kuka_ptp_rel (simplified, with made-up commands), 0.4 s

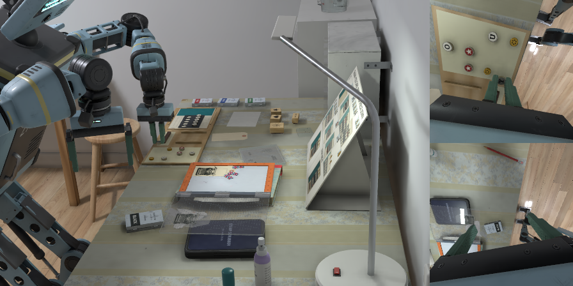R joints 141 66 -94 114 -76 102 -61, 438 -338 253, -2 -2 -100, -94 -35 2, 110. L joints 127 61 -117 130 79 -74 -20, 379 273 45, -1 3 -100, -100 0 1, 16. Torso joints 372. Base. Camera 936 -1486 808, -19 90 -40, 98 17 -7

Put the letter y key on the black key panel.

R: PTP_REL {A1 -0.08, A2 0.07, A3 -0.04, A4 -0.02, A5 -0.06, A6 -0.06, A7 -0.10}
R: GRIP(110.0)
L: PTP_REL {A1 4.35, A2 12.98, A3 -3.12, A4 -7.42, A5 -0.16, A6 -2.97, A7 -20.04}
L: GRIP(0.0)
